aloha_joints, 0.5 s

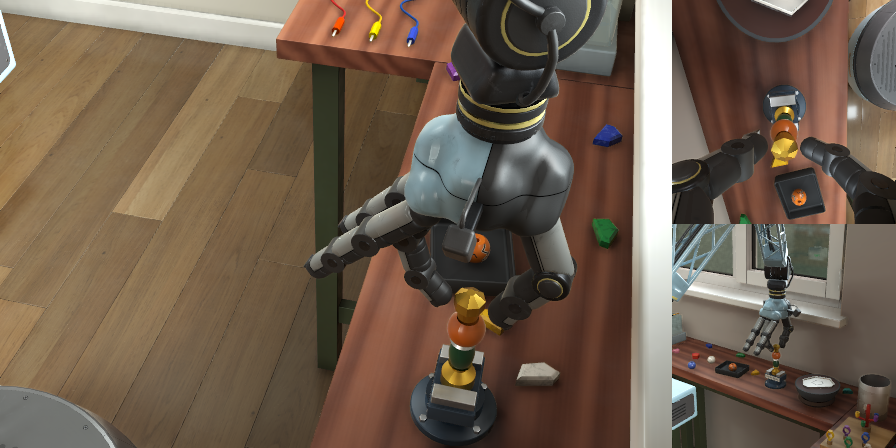R joints 27 37 36 106 -29 47 -144, 700 -1 161, 0 0 -100, -98 20 0, 31, tips 0 -28 176, 30 124 158, 0 26 178, -30 119 162. Torso joints 527. Camera 695 -502 688, -16 72 -68, 98 22 0
[0.473, 0.638, 0.627, 1.852, -0.507, 0.815, -2.521, 0.21, 0.000, -0.028, 0.176, 0.030, 0.124, 0.158, 0.000, 0.026, 0.178, -0.030, 0.119, 0.162, 0.527]

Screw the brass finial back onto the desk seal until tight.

[0.559, 0.683, 0.746, 1.852, -0.605, 0.851, -2.883, 0.14, 0.000, -0.023, 0.176, 0.030, 0.124, 0.157, 0.000, 0.022, 0.178, -0.030, 0.124, 0.157, 0.529]
